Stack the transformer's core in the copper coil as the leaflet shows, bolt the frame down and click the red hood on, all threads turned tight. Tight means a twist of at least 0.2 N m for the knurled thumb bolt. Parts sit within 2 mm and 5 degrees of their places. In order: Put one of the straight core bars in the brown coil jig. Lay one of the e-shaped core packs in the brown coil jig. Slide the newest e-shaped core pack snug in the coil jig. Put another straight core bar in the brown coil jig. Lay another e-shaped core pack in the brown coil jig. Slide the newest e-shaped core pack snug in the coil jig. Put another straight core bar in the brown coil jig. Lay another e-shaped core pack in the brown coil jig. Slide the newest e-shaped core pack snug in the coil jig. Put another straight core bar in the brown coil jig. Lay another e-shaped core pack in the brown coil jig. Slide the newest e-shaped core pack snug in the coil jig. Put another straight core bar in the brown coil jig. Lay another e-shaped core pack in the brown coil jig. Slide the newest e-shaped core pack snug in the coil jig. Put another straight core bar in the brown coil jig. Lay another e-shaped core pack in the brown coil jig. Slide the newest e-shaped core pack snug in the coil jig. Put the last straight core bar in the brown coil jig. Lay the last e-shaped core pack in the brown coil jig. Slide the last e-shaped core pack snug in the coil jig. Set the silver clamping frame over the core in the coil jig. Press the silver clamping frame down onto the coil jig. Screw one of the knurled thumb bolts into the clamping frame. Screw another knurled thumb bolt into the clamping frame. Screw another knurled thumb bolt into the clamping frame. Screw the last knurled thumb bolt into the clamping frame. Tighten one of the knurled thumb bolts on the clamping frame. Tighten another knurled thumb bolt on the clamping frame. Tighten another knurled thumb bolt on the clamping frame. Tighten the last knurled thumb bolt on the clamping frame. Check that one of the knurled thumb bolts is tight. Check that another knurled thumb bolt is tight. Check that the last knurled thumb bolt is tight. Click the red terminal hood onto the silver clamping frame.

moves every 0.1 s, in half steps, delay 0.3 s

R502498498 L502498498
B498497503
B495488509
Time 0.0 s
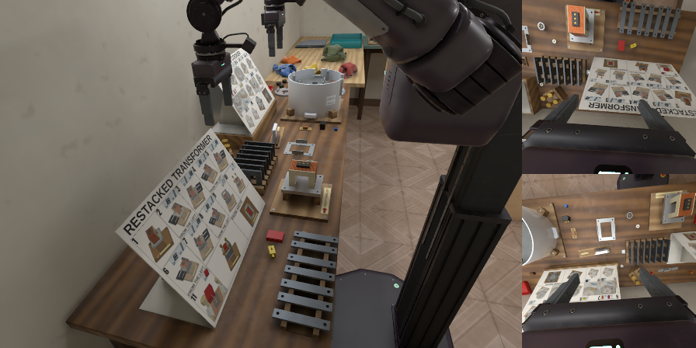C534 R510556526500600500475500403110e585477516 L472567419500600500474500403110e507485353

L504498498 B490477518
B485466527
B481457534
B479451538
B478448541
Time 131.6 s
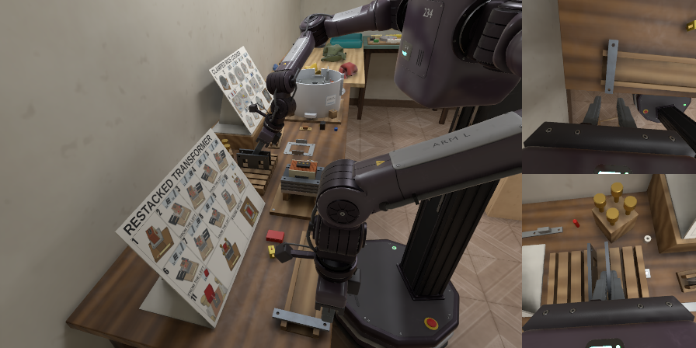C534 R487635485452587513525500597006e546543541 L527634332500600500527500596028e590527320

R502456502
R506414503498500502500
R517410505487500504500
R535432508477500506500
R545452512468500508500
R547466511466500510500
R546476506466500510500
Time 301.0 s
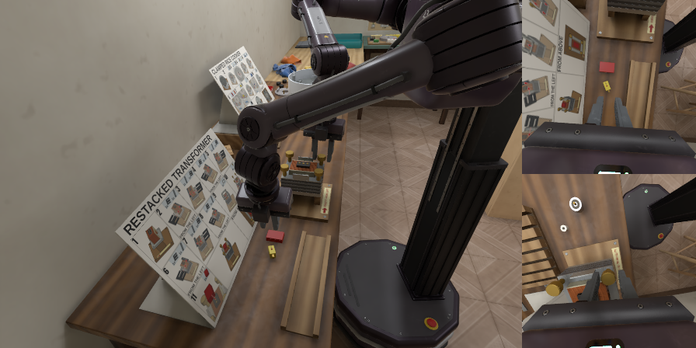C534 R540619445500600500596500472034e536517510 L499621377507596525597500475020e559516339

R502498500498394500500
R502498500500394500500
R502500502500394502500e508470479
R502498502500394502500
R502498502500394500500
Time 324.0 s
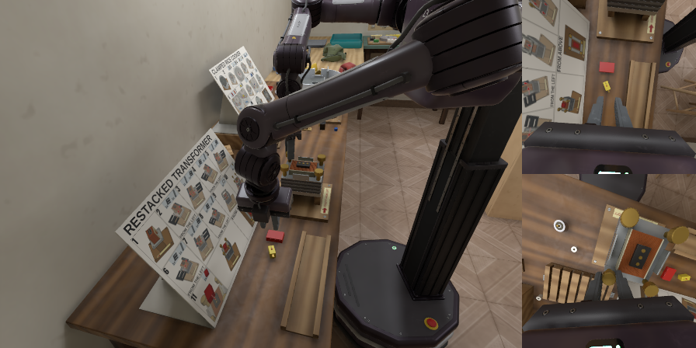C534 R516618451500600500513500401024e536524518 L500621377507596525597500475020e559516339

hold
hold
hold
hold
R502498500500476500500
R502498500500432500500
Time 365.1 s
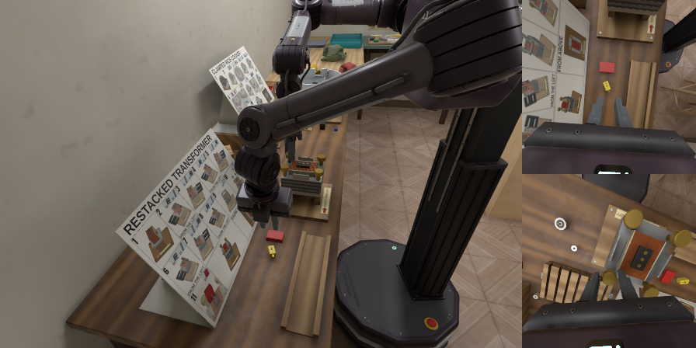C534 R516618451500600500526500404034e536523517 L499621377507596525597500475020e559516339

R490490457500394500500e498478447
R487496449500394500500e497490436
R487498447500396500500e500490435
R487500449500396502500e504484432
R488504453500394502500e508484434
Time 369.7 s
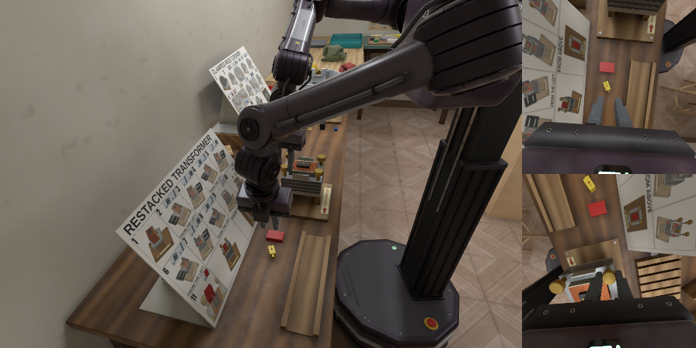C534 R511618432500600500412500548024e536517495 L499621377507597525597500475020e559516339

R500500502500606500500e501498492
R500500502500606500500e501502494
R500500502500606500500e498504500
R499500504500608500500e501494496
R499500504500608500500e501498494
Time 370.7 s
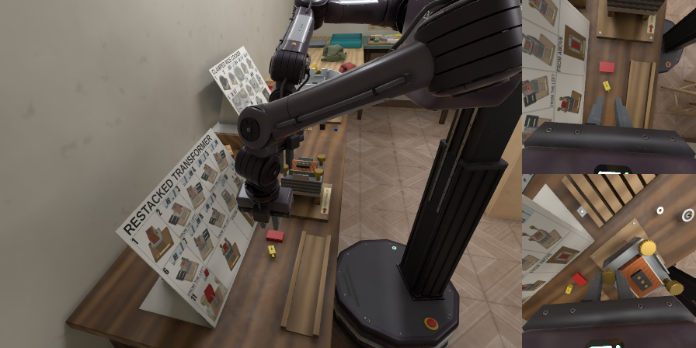C534 R511618432500600499582500557024e535521497 L499621377507596525597500475020e559516339

R501500504500606500500e501502494
R501500504500608500500e501500494
R503500505500606500500e501504496
R503500505500606498500
R503500505500606498500
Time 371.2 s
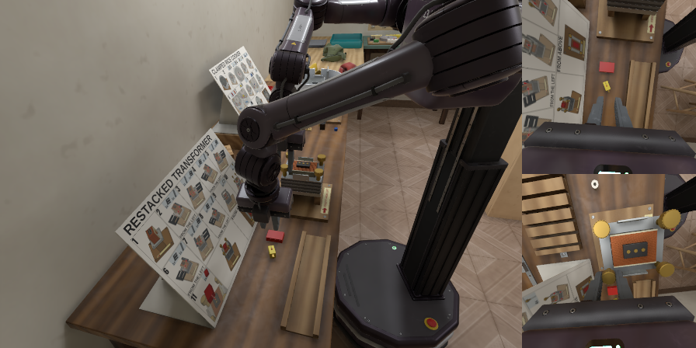C534 R511618432500600500592500460024e535522497 L499621377507596525597500475020e559516339

R503500505500600500500e498528502
R504498503500562500500
hold
R504498503500502500500
hold
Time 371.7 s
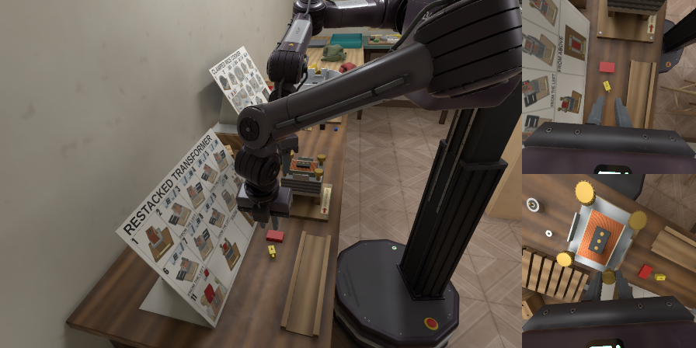C534 R511618432500600500517500401024e535526498 L499621377507596525597500475020e559516339

R504498503500500500510
R504498503500500500509
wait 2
R504498503500492500500
R502500502500454500500
R502500500500414500500
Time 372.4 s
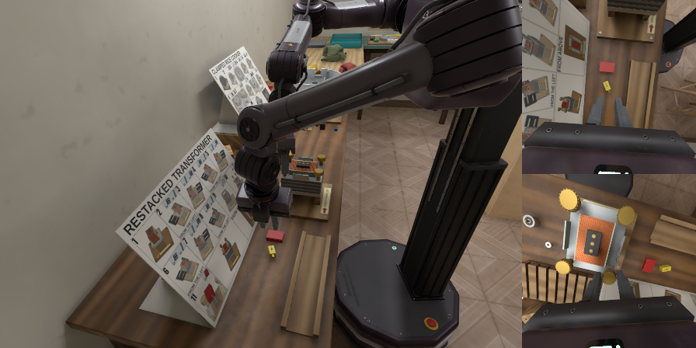C534 R511618432500600500507500400034e535527498 L499621377507596525597500475020e559516339

R502498500500398500500e500470490
R502498502500394500500
R504498503500394500500
R504500503500394500500e504472487
R502498502500394500500
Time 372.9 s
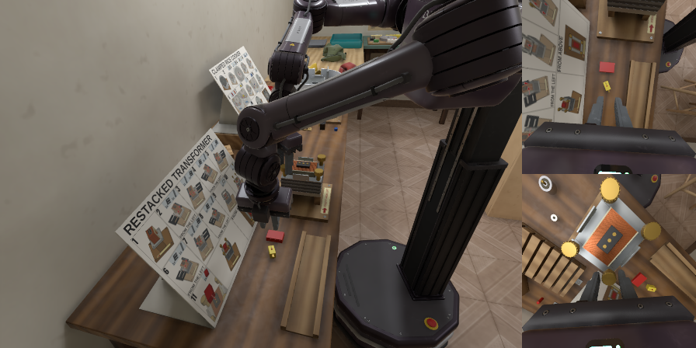C534 R511618432500600500558500418033e535523497 L499621377507596525597500475020e559516339

R502496502500394500500
R504498503498394500500e508468481
R504498503500394500500
R502498502500394502500
R502498502500394502500
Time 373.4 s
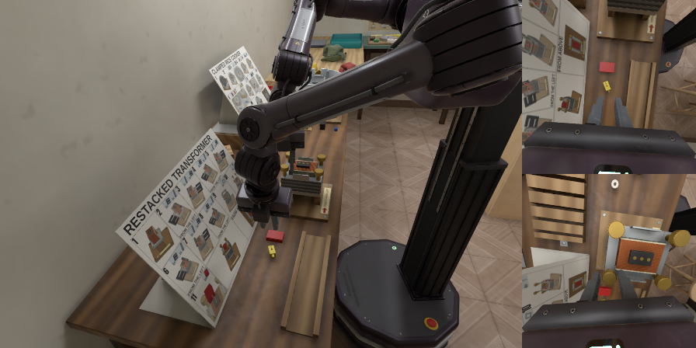C534 R511618432500600500600500506033e536515494 L499621377507596525597500475020e559516339

R502498502500394500500e504492489
R502498502500394500500e501502496
R502498502498394500500e498506498
R502498502500394500500e500502498
R504498503500394500500e501502494
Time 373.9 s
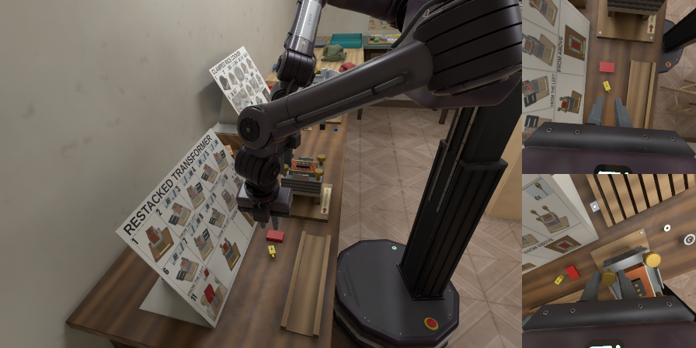C534 R511618432500600500547500588033e539507490 L499621377507596525597500475020e559516339

R504498501500394500500e499508496
R502498500500394502500e498506498
R502500502500394502500e498506498
R501500504500394500500e498508498
R502498502500394500500e501502496
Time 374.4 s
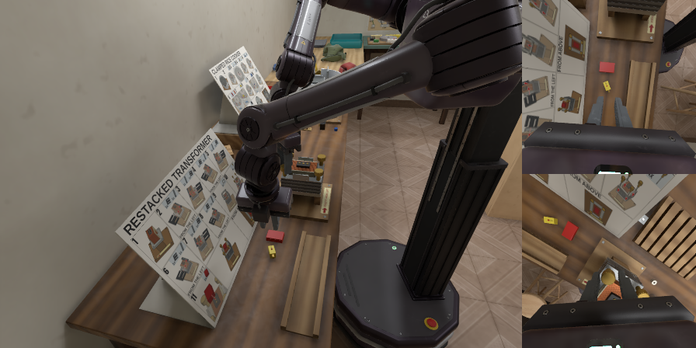C534 R511618432500600500450500587033e538507490 L499621377507596525597500474020e559516339

R504498503500394500500e501500494
R504498503500394500500e501500496
R504498501500394500500e499506494
R502498500500394500500e501502496
R502500502500394500500e501500494
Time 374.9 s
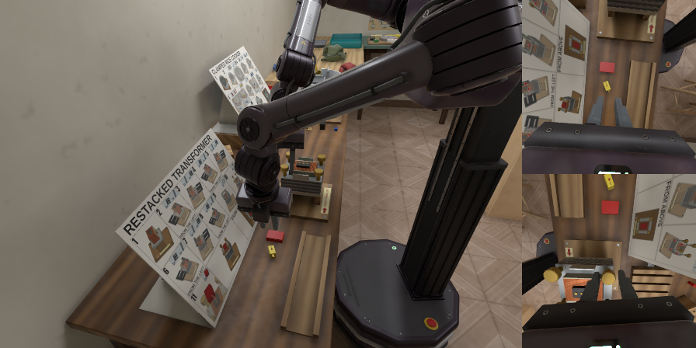C534 R511618432500600500400500504033e539507490 L499621377507597525597500474020e559516339

R502500502500402500500
R504498503500438500500
R504498503500478500500
hold
hold
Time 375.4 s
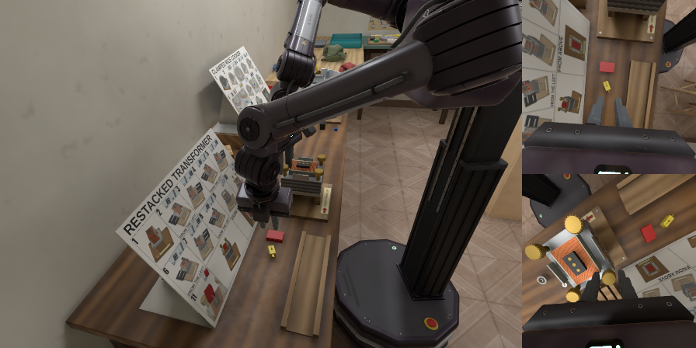C534 R511618432500600500442500419033e539506489 L499621377507596525597500475020e559516339

R502498502500500500484
hold
hold
hold
hold
hold
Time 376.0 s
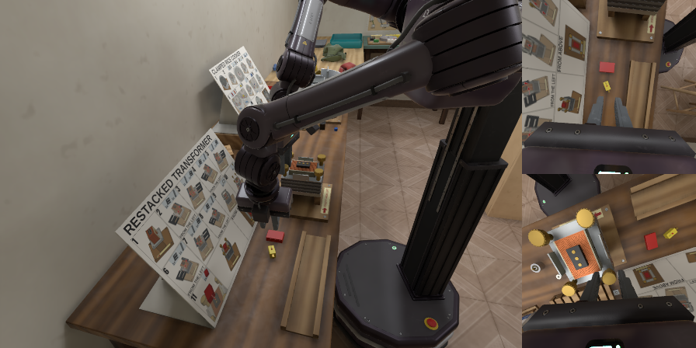C534 R511618432500600500451500413032e540505488 L499621377507596525597500475020e559516339

R504500503500508500493
R504500503500546500500
R504500503500586500500
R504500503500604500500
R502500502498606500500
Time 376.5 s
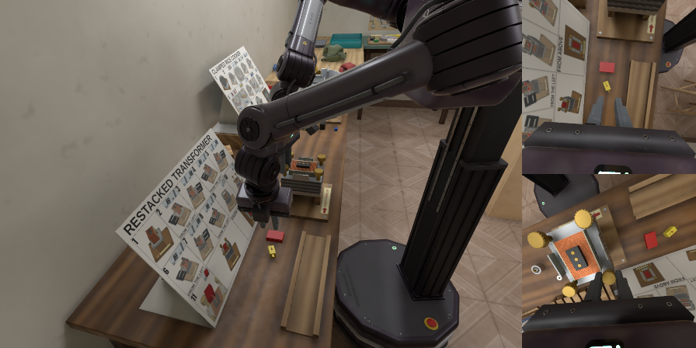C534 R511618432500600500445500417024e539505488 L499621377507596525597500475020e559516339

R502500502498606500500
R502500502500606500500
R502500502500606500500
R502500502500606500500
R502500502500608500500
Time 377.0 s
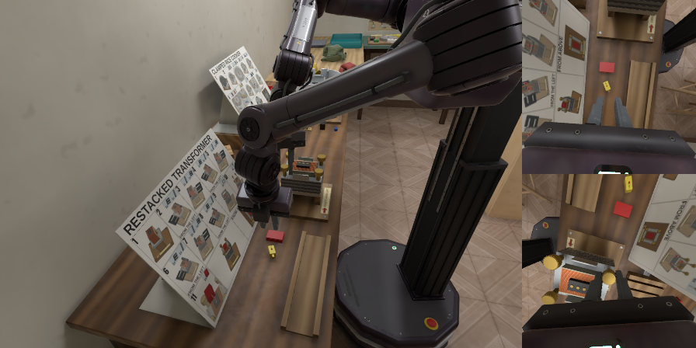C534 R511618432500600500400500500024e537513494 L500621377507597525597500475020e559516339

R502500502500606500500e497524504
R502500502500606500500e498510500
R502500502500606500500e501502492
R502500502500606500500e501502494
R502500502500606500500e501506496
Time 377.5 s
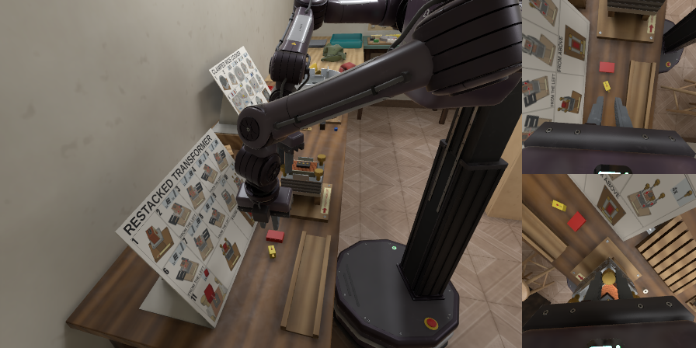C534 R511618432500600500447500585024e535522497 L499621377507596525597500475020e559516339

R502500502500608500500e498500498
R501500504500606500500e498502498
R501500504500606500500e501502494
R501500504500606500500e501506496
R501500504500606500500e501502494
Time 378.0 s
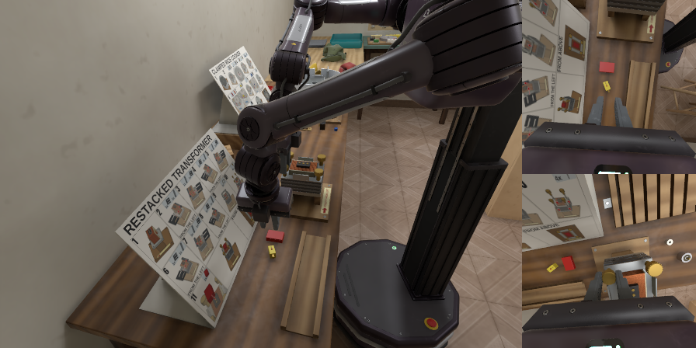C534 R511618432500600500544500590024e535522497 L499621377507596525597500475020e558516339

R501500504500608500500e501496494
R501500504500606500500e501502496
R501500504500606500500e499504496
R501500504500608500500e498506498
R501500504500608500500e498504498
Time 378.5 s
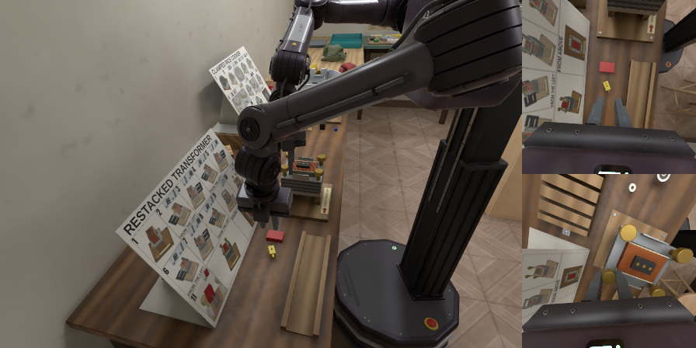C534 R511618432500600500600500510024e535521497 L499621377507596525597500474020e559516339

R501500504500606500500e501504494
R503500505500606500500e501504496
R503500505500606500500
R503500505500598500500
R504498503500562500500
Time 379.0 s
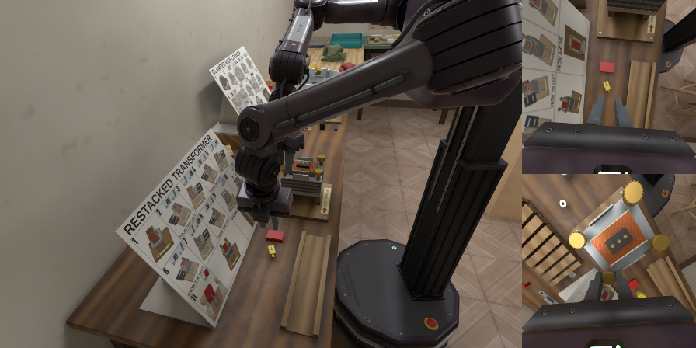C534 R511618432500600500561500421024e535522497 L500621377507597525597500474020e558516339

hold
hold
hold
R504498503498500500510
hold
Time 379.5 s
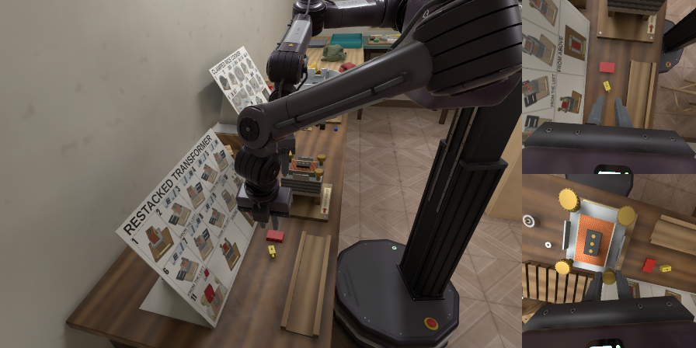C534 R511618432500600500507500400024e535526498 L499621377507596525597500475020e559516339

R504498503500500500500
hold
hold
hold
R502500502500476500500e499486492
R502500502500432500500
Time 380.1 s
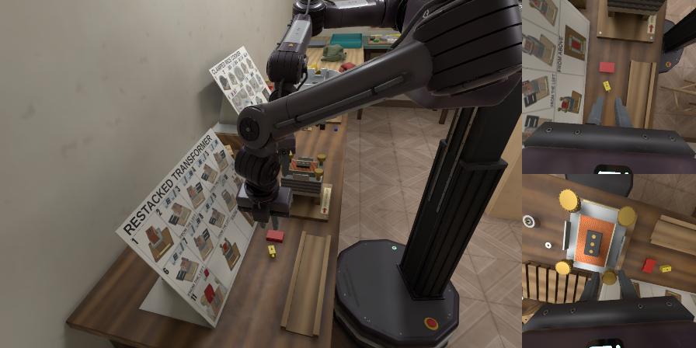C534 R511618432500600500507500400034e535526498 L499621377507597525597500475020e559516339

R502498500500402500500
R504498503500394500500
R504498503500394500500e504470489
R502498502500394500500
R502498502500394500500
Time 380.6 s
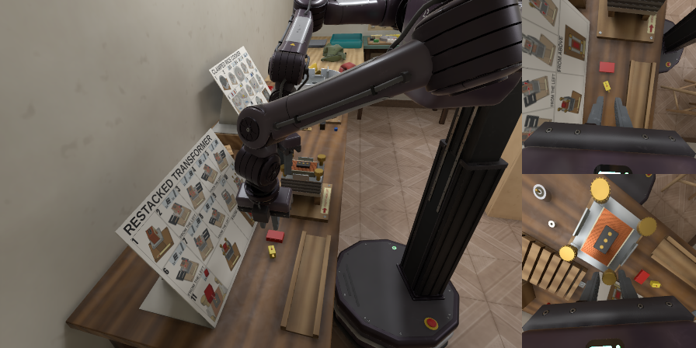C534 R511619432500600500549500413034e535522497 L499621377507596525597500475020e558516339

R502498502500394500500e506472481
R502498502500394502500
R504498503500394502500e510466479
R504500503500394500500
R502498502500394500500e507484485
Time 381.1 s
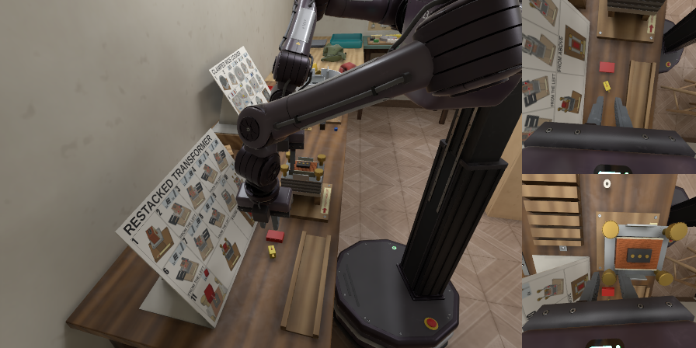C534 R511618432500600500600500496034e536514493 L499621377507596525597500475020e559516339

R502498502500394500500e501500496
R502498502500394500500e499506496
R502498502500394500500e501502496
R504498503500394500500e501502496
R504498503500394500500e498506498
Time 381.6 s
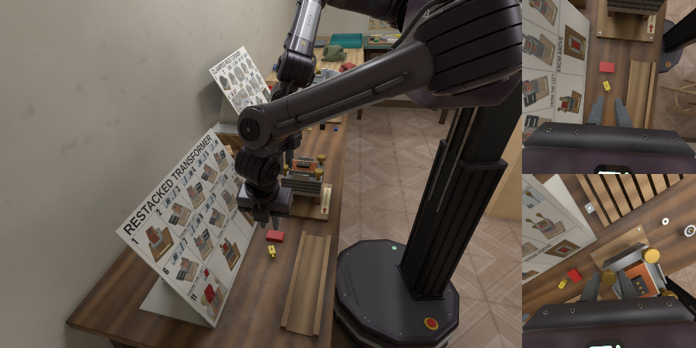C534 R511619432500600500556500583034e538508490 L500621377507596525597500475020e559516339

R502498502500394500500e501500496
R502500502500394500500e501500494
R502498500500394500500e501502496
R502498500498394500500e500502498
R502498502498394500500e498508502
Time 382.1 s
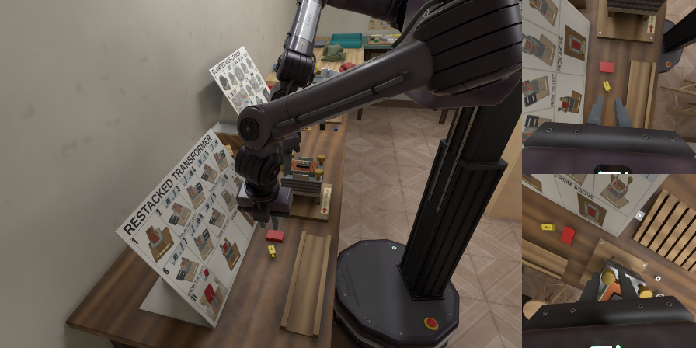C534 R511618432500600500459500591034e538507490 L499621377507596525597500475020e559516339

R502498502500394502500e498508500
R502500502500394502500e499506494
R504498503500394500500e501500496
R504498503500394500500e499506496
R502498502500394500500e501502496
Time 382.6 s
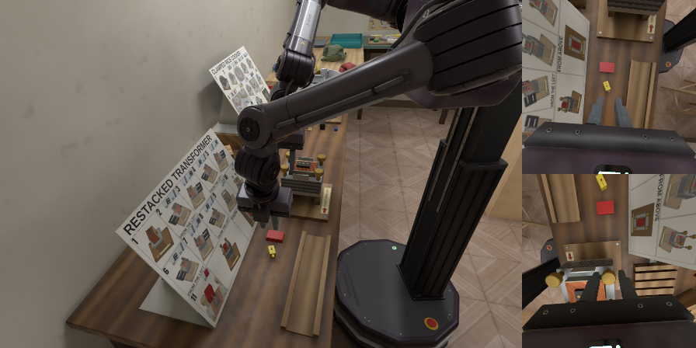C534 R511618432500600500401500514034e538508490 L499621377507597525597500475020e559516339

R502498502500394500500e502500490
R504498501500418500500
R504500501500460500500
hold
R502498502
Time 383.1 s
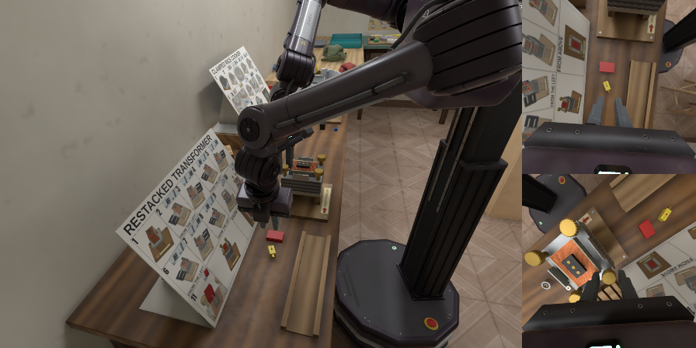C534 R511618432500600500436500423034e539507490 L499621377507596525597500475020e559516339

hold
R502498502500500500483
hold
hold
hold
hold
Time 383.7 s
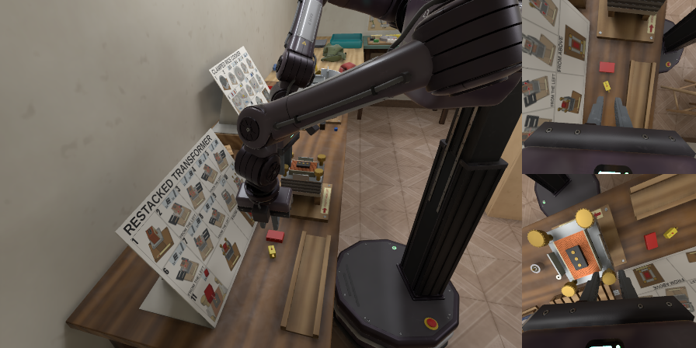C534 R511618432500600500450500413034e539506489 L499621377507597525597500475020e559516339

hold
R502498502500524500500
R502498502500568500500
R502498502500598500500
R502498502500606500500
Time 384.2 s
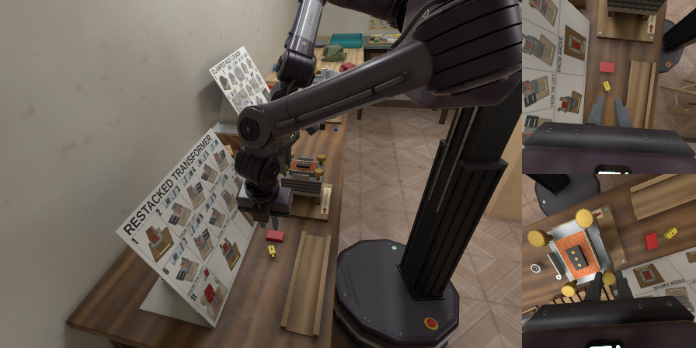C534 R511618432500600500448500414024e539506489 L499621377507596525597500475020e559516339

R502498502500606500500
R502498502500606502500
R502498502500606502500
R502498502498606500500
R502498502498606500500
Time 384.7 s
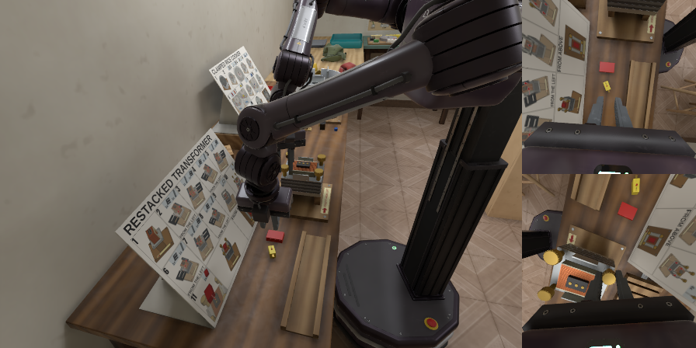C534 R511618432500600500401500490024e537513493 L499621377507596525597500475020e559516339

R502498502500606500500e497522504
R502498502500606500500e498510500
R502498502500606500500e501500492
R502498502500606500500e501506494
R502498502500606500500e501506494
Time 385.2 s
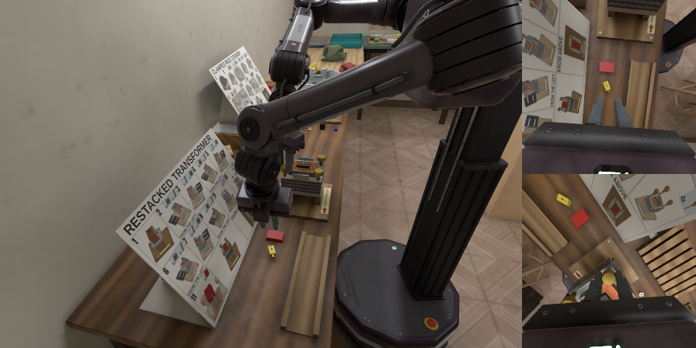C534 R511619432500600500439500579024e535522497 L499621377507596525597500475020e559516339

R502498502500606500500e501500494
R502498502500606500500e499500494
R501498504500606500500e501500494
R501498504500606500500e501504492
R501498504500606500500e501500494
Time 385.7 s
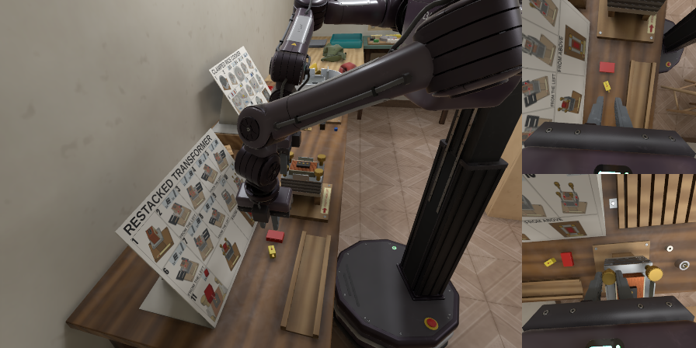C534 R511619432500600500534500594024e535522497 L499621377507596525597500475020e559517339

R501498504500608500500e501496494
R501498504500606500500e501506492
R501498504500606500500e501500496
R501498504500606500500e499502494
R501498504500606500500e499500496
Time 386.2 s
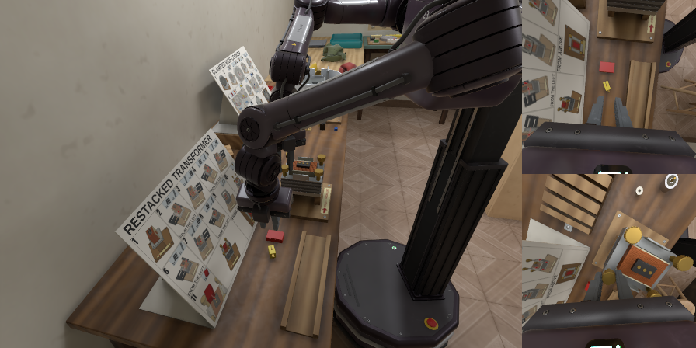C534 R511619432500600500596500530024e535522497 L499621377507596525597500475020e559516339

R501498504500608500500e501500492
R501498504500606500500e501504494
R503498505500606500500
R504498503500606500500
R504498503500582500500e498520498
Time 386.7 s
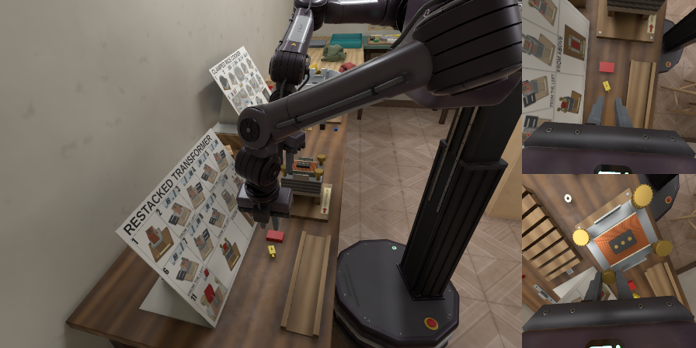C534 R511619432500600500568500427024e535522497 L500622377507597525597500474020e558516339

R504498503498540500500
hold
hold
hold
R504498503500498500510
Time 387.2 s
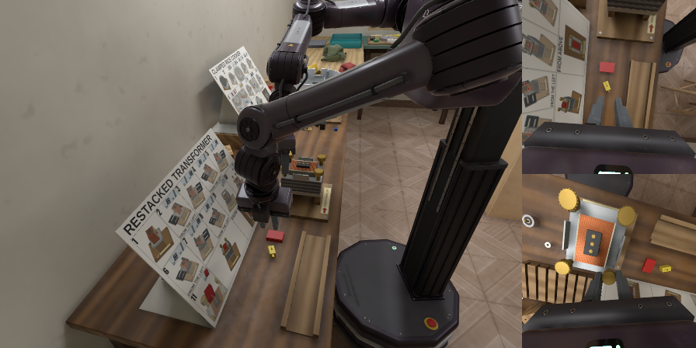C534 R511619432500600500507500400024e535526498 L499621377507596525597500475020e559516339

R504498503500498500509
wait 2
R502498502
hold
R502500502500476500500
R502500500500434500500
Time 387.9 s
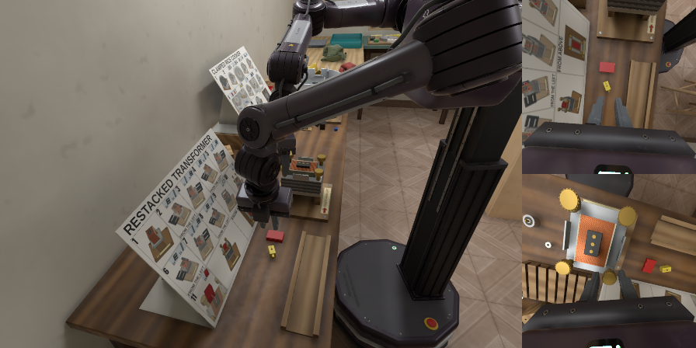C534 R511619432500600500508500400034e535526498 L499621377507597525597500474020e559516339

R504498501500404500500
R504498503500394500500e503470486
R504498503500394500500
R504498503500394500500
R502498502500394500500e505472483
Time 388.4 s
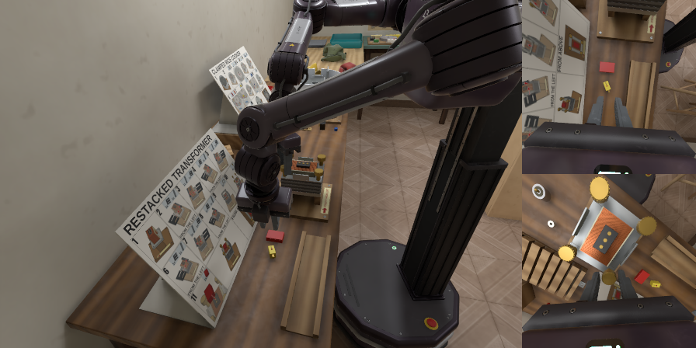C534 R511619432500600500549500413033e535524497 L499621377507596525597500475020e559516339

R502498502500394500500
R502498502500394500500e508468479
R502498500500394500500
R502498502500394502500
R504498503498394502500
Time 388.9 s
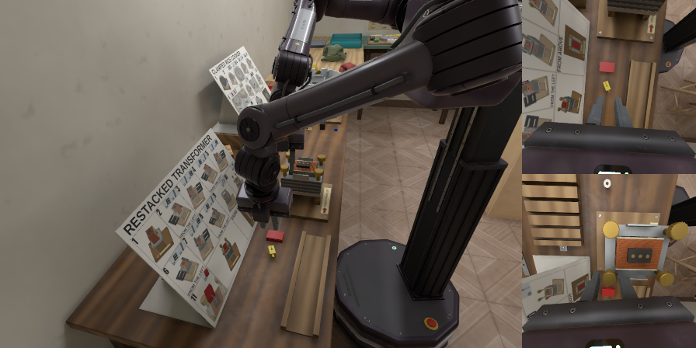C534 R511619432500600500600500495033e536515494 L499621377507597525597500475020e559516339

R504498503500394500500e504492491
R502498502500394500500e501502494
R502500502500394500500e501502496
R502498502500394500500e499506494
R502498502500394500500e499506496
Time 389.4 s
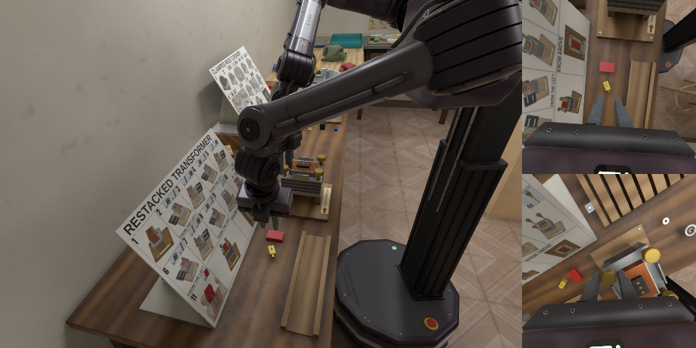C534 R511619432500600500556500583033e538508490 L500621377507596525597500475020e559516339

R504498503500394500500e501502496
R504498503500394502500e501502496
R502498502500394502500e498506498
R502498502500394500500e501500496
R502500502500394500500e501500492
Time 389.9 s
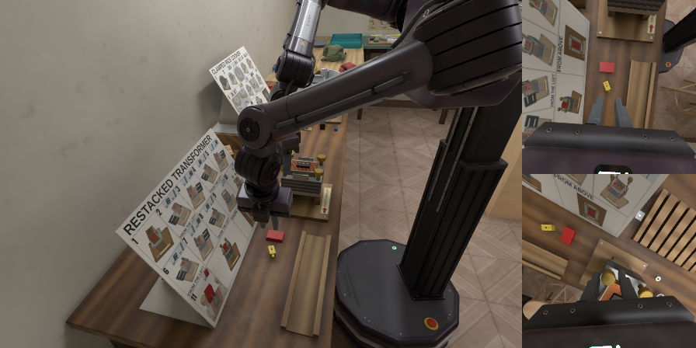C534 R511619432500600500460500591033e538508490 L499621377507597525597500475020e559516339

R502498500500394500500e501502496
R502498500500394500500e498508500
R504498503500394500500e498508500
R504498503500394500500e498506498
R502498502500394500500e501500492
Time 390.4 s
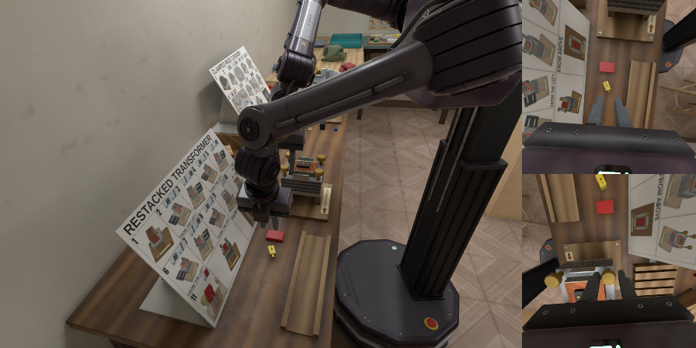C534 R511619432500600500401500514033e539507490 L499621377507596525597500475020e559516339

R502500502500394500500
R504498503500416500500
R504498503500460500500
hold
hold
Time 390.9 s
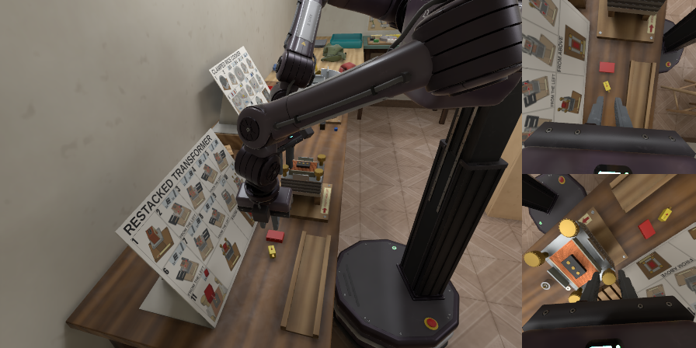C534 R511619432500600500436500423033e539506489 L499621377507597525597500475020e559516339

hold
R502498502500500500484
hold
hold
hold
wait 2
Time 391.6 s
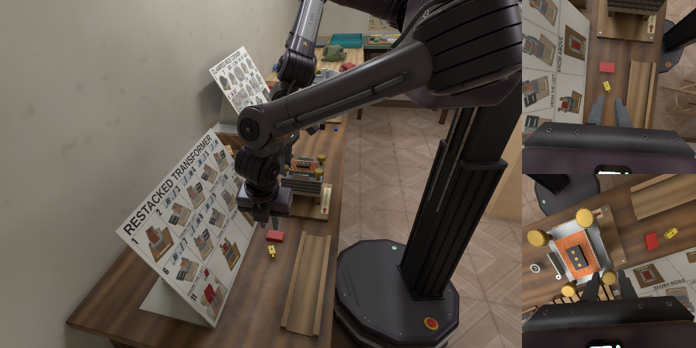C534 R511619432500600500450500413033e540504488 L499621377507596525597500475020e559516339

hold
R504498503500500500493
R504498503500524500500
R504498503500568500500
R504498503500598500500
R504498503500606500500
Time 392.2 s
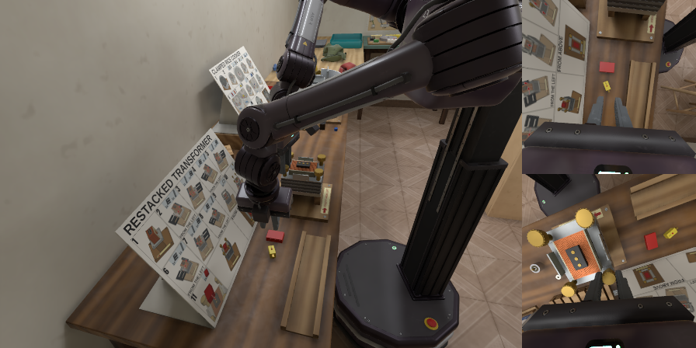C534 R511619432500600500450500413024e540504488 L499621377507596525597500475020e559516339

R502498502500606500500
R502498502498606500500
R502498502498606500500
R502498502500606500500
R502498502500606500500
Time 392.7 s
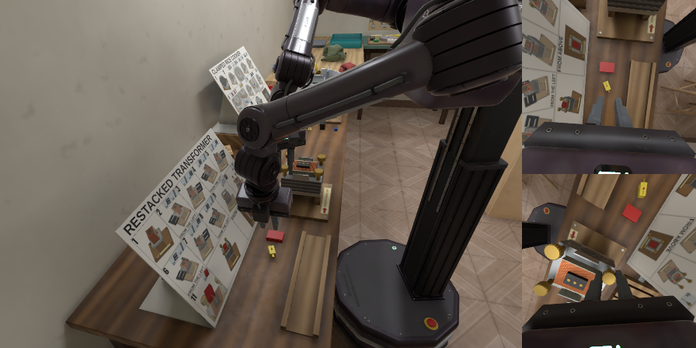C534 R511619432500600500402500480024e537512492 L499621377507596525597500475020e559516339

R502498502500606500500
R502498502500606500500e497522504
R502498502500606500500e498510500
R502498502500606500500e501498496
R502498502500606500500e501502494
